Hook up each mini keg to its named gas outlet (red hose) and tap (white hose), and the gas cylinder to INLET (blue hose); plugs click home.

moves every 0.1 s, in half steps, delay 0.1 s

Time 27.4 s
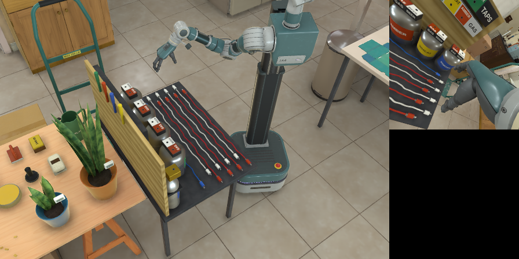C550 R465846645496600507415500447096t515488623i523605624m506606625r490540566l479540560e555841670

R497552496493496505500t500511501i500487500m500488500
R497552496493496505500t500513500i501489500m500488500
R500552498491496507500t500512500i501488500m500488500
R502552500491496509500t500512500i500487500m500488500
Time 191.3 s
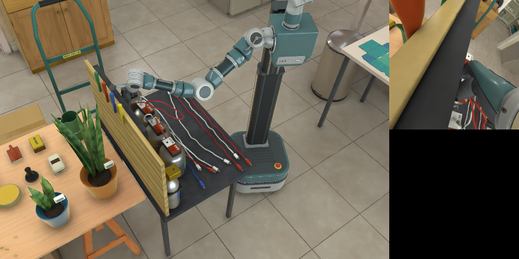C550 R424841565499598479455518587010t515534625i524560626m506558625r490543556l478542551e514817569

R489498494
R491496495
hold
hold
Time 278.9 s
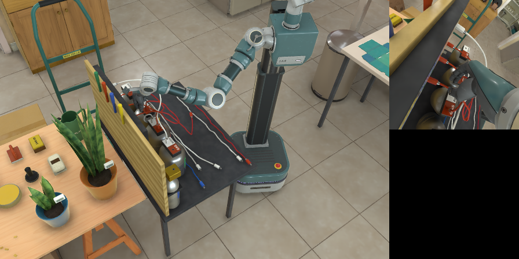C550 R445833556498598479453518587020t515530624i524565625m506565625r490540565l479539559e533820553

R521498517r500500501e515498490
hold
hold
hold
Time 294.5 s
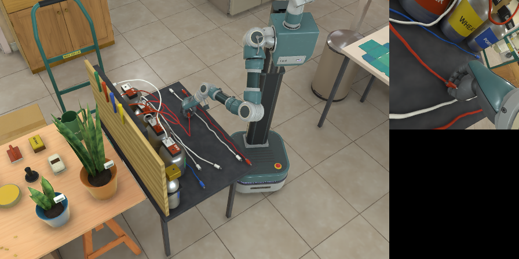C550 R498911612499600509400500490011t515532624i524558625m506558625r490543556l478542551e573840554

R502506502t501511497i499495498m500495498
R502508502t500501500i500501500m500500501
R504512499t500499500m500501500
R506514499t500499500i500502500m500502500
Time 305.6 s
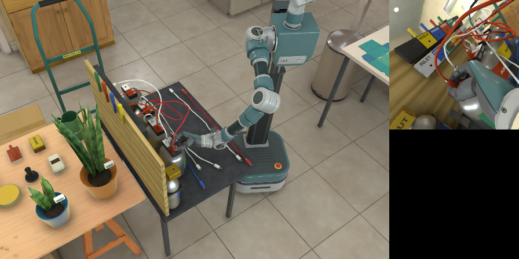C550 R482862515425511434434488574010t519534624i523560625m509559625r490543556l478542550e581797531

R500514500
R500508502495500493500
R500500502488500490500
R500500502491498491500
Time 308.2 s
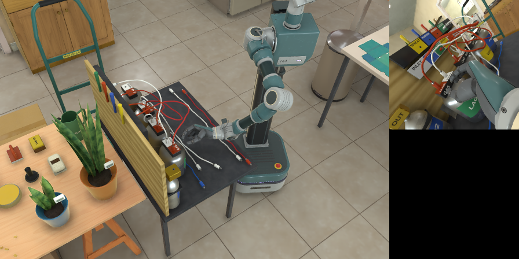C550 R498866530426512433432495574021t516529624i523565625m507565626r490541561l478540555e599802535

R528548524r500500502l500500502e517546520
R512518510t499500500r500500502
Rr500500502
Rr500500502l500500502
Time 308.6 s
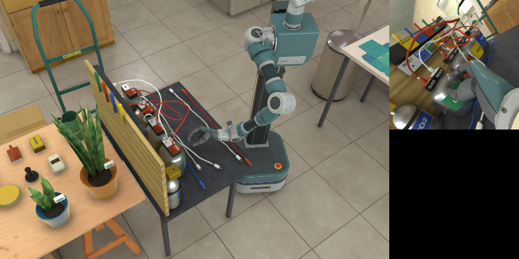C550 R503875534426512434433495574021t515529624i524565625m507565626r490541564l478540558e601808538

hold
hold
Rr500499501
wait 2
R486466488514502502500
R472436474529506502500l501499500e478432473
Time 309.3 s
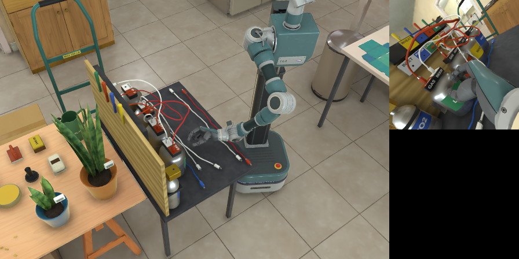C550 R502873533426515434433492574022t515528624i524565625m507565626r490540566l478540559e601806537

R465422467537506502500e467414469
R465426467537506502500e462416473
R458434462531504501500e454426479
R451446455522504501500e443438482
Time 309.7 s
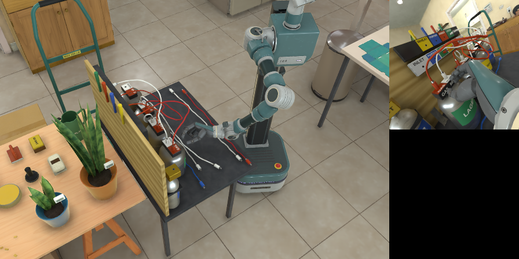C550 R494858525423529443436472572022t515528624i524565625m507565626r490540566l479539559e593788532

R446464454512502502500e439458487
R449480457506500501500e438478491
R460490466e453494495
R474494476e482508499
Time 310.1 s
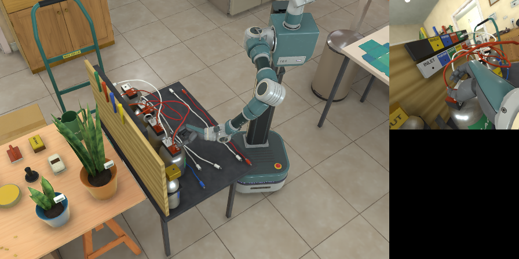C550 R483853516423533446437467570022t515528624i524565625m507565626r490540566l479539559e582782529

R488496488e498514500
hold
hold
R503500504
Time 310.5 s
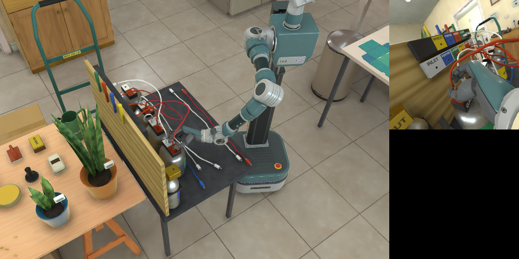C550 R481853514423532445437468570022t515528624i524565625m507565626r490540566l479539559e582783529

hold
hold
hold
R503500504
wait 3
R505498503t500505500i500495500m500494500e492496499
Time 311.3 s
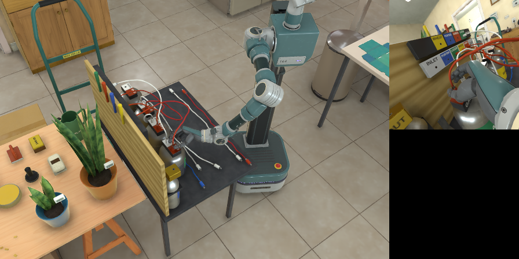C550 R481853514423532445437468570022t515528624i524565625m507565626r490540566l479539559e582784530

R507496503e490492500
Ri500494500m500494500e492494499
Rt500504500i500494500m500494500
Rt500504500i500494500m500494500
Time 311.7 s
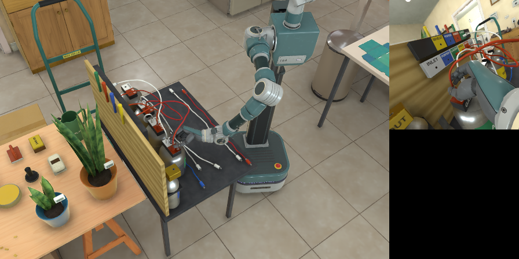C550 R482853514423532445437468570009t515534624i524559626m507558626r490540566l479539559e581782529

R502498502t500504500i500494499m500494499
R502500502t500499500i500493500m500494500
R502502502i499493499m500499499
R500504500i499491498m499500499
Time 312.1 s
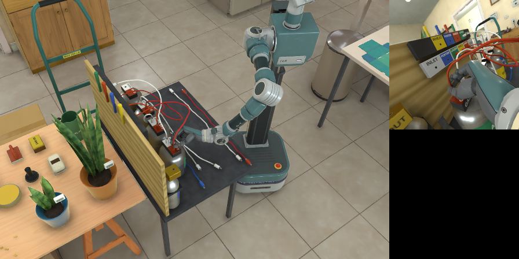C550 R482853515423532445437468570006t515532625i525554627m507553626r490540566l479539559e581782529

R498506498t500509498i498493498m499495498
R500508498500500500500t501519494i497491496m499491496r500501498l500501498
R500508500t502527490i495487494m499487494r500500497l501500497
Rt502528489i495485493m499487493r500500497l501500497
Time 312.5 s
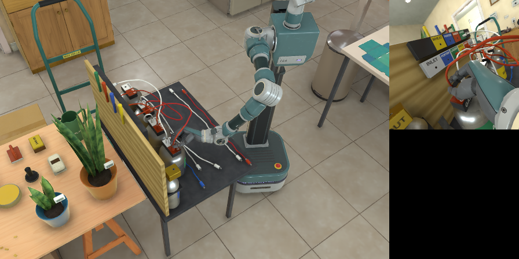C550 R482854514423531445437468570002t516535624i524552626m507552625r490540564l479539558e581783529

Rr500500497l501500497
Rr500500497
Rt502527489r500500497l500500498
Rr500500497l500500498
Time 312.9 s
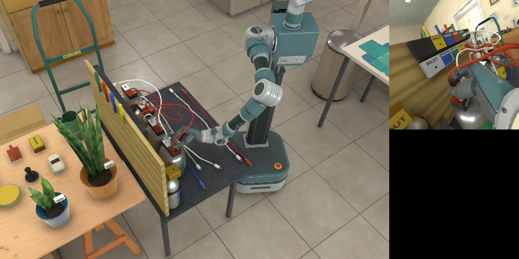C550 R482854514423532445437468570002t516535625i524552626m509552625r490540561l479539555e581783529

hold
Ri496485494m496486493r500501498l500501498
hold
R498508502
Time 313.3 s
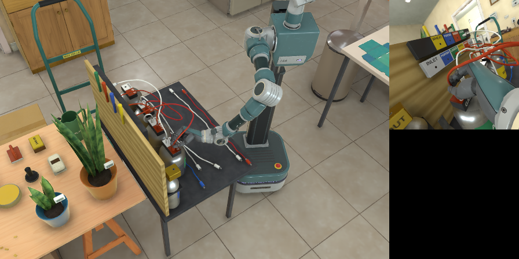C550 R482854514423532445437468570001t517535625i527551626m509552626r491540558l479540552e581783529

R499512504t501528489r499501498l500501499
R499514504
R498514502
R498518502t500529488m496484492r500502499l500501499
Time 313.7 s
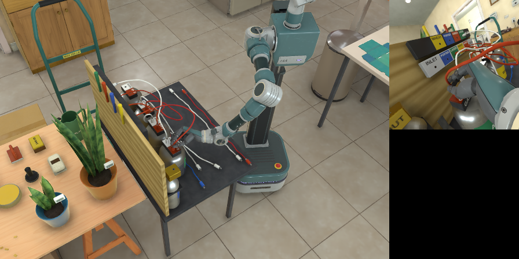C550 R482854515423531445437468570001t518536625i528551626m509552626r490541556l478541551e580784529

R498520502
R498522502
hold
R496514501
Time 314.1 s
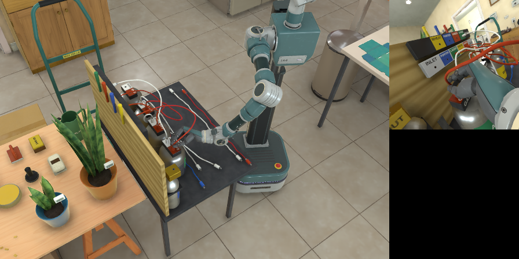C550 R482855515422530445437467571001t519536625i529551626m505554627r490543556l478542550e580786530

R496500501
R496496501
hold
R498498500
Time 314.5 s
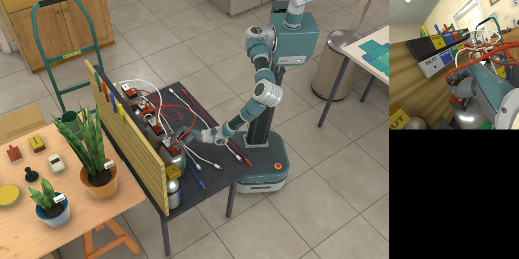C550 R482854515423532445437468570001t519536625i529551626m504554627r490543556l478542550e581784529

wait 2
Rt500528488
Rt499523490i492488495m501485492r500500501l500499501
Rt498509496i495499499m501497496r500499504l501498503
R500500502t497496499i498510500m501509498r500497508l501498507
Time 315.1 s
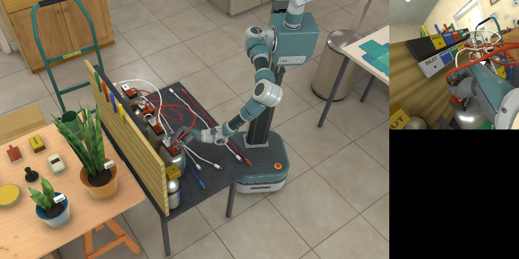C550 R481854515423532445437468570002t517536625i526552626m504553627r490543556l478541551e581784529

Rt498493500i499513500m501512499r500498505l501498507
Rt498491500i499514499m501512500
Rt498493500i499507499m501506500r500500502
Rt499495500i499501499m501501500l500500502
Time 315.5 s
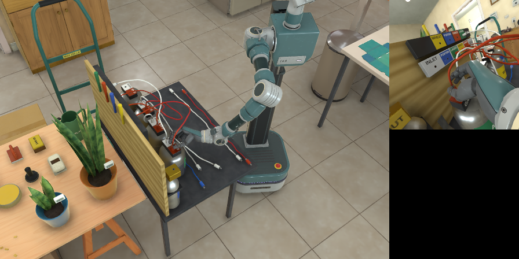C550 R481855515423532445437468570023t515528624i524567626m506566625r490540563l479539558e581784529

Rt500500501r500500502l500500501
Rt500502500i500498500m500499500r500500502
R505498503
R505498505
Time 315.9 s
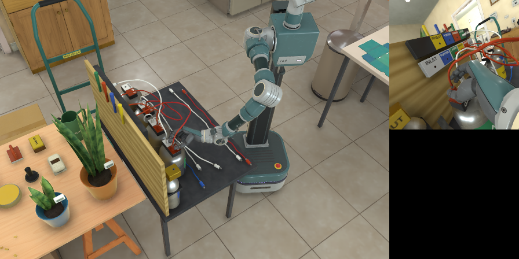C550 R481854515423532445437468570023t515527625i524566625m507566625r490540565l479539560e581784529

R505496505
R517494516
R535492531
R554498546
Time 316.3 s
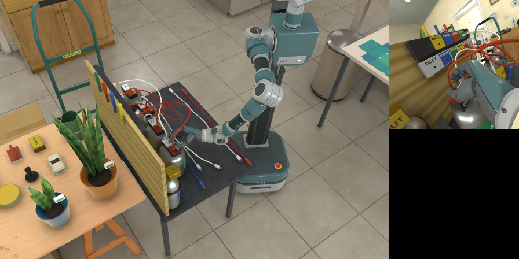C550 R484854517423532445437468570022t515528624i524565625m506566625r490540566l479539560e585783530

R565508557e564518510
R563534555e569546516
R556562548e556572520
R544584540e538586523
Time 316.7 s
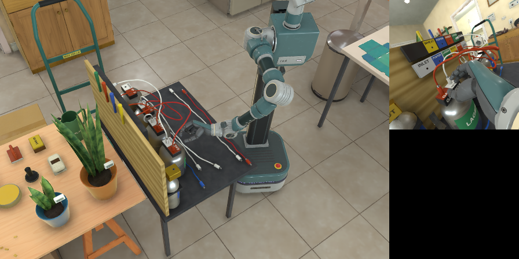C550 R496858528423532445437467570022t515528624i524565625m506566625r490540566l479539560e598791533

R540596534e526590526
R528570526e515566522
R514530514e506530511
hold
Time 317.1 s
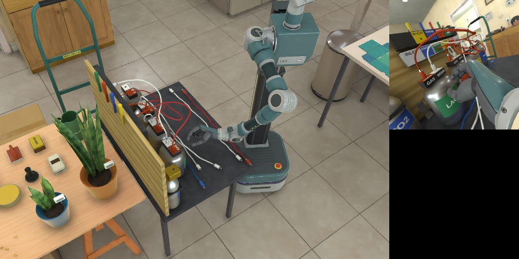C550 R503874534422532445437467570022t515528624i524565625m506565625r490540566l479539560e602804537

hold
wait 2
R500498500
hold
hold
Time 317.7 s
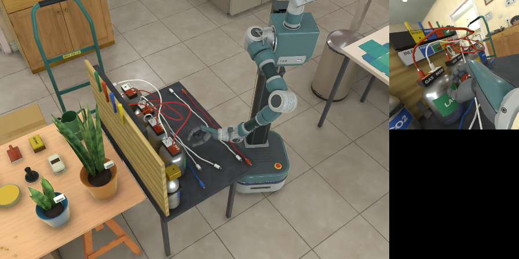C550 R503874534423532445437467570022t515528624i524565625m506565625r490540566l479539560e602804537

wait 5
R502498502
R504498512502498500500
R507502547512492500500e514518510
R507504586522484501500e521532517
R496498608529480502500e511546521
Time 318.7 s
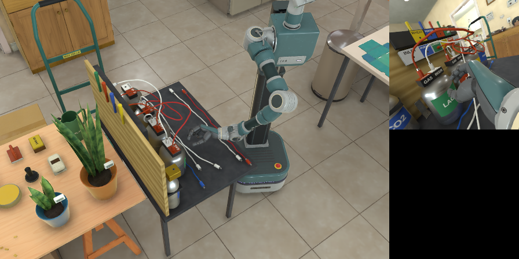C550 R503875540425535444434463566022t515528624i524565625m506565625r490540566l479539560e604807539

R483494612531480501500e493554519
R472492609531478503500e475562520
R468488608531478503500e459568520
R466484606529478504500e443572525
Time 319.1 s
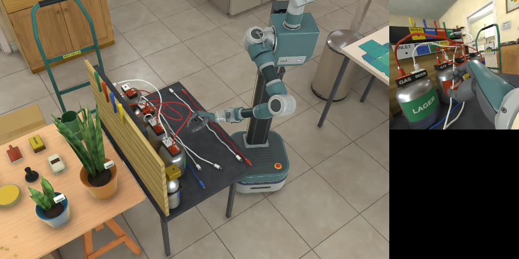C550 R499874562433547442426450545022t515528624i524565625m506565625r490540566l479539560e600820543

R466484606529478502500e432576529
R464484607530476499500e419580539
R466484606532476497500e410578548
R467484604530478495500e417580563
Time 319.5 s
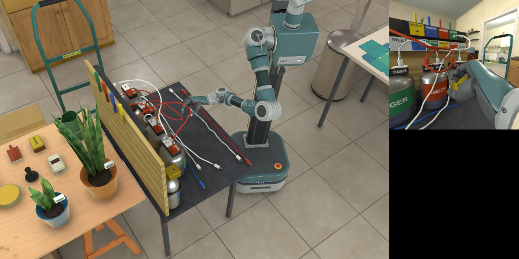C550 R492871584443559443420443520022t515528624i524565625m506565625r490540566l479539560e584836551

R473486603529478494500e434584583
R479490602531480491500e448582599
R485494601531480489500e456572608
R493502600530482487500e462562609
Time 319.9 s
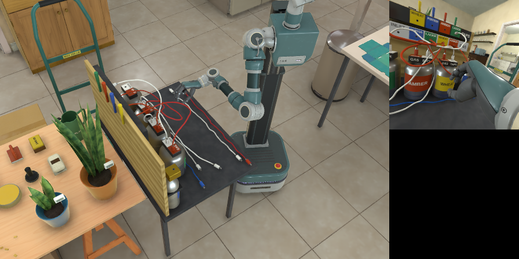C550 R486870606455574450416446495022t515528624i524565625m506565625r490540566l479539560e572853571

R501508597532484487500e470550610
R509518596532486485500e479540604
R514524595532486483500e487532601
R518532592532488483500e497524598
